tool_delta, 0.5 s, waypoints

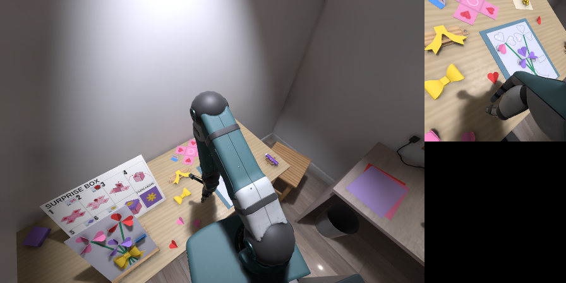R -42 897 343, -36 81 -46, 45 59 68, 2, tips 15 34 124, 16 59 125, 6 43 74. Base. Camera 962, 0 78 63, 100 0 0

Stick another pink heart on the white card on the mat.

R454438544501539557501t500500500i500501500m500500500 B500500500
